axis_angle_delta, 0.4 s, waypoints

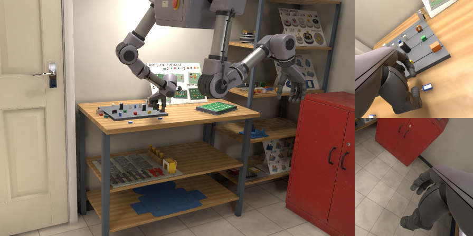R 313 -288 283, -21 -5 -98, 98 0 -21, 60, tips 15 9 125, 24 84 126, 5 84 125, -14 85 122, -36 84 110. L 125 458 45, 0 1 -100, 17 -99 -1, 10, tips 15 -28 108, 22 -64 110, 5 -44 74, -11 -40 66, -27 -38 60. Base. Camera -774 -1264 564, 49 83 -27, 87 -50 6

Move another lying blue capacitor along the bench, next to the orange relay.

right position: 0.0 0.1 0.0; rotation: 0.87 -0.49 -0.05 0.1; gripper: 6.0; thumb: 0.0 0.0 0.0; index: 0.0 0.0 0.0; middle: 0.0 -0.1 0.0; ring: 0.0 0.1 0.0; little: 0.0 0.0 0.0
left position: 1.3 0.0 -5.0; rotation: -0.36 0.05 0.93 2.1; thumb: 0.0 -0.1 0.0; index: 0.0 0.0 0.0; middle: 0.0 0.0 0.0; ring: 0.0 0.1 0.0; little: 0.0 0.0 -0.1
base: 0.0 0.0 0.0
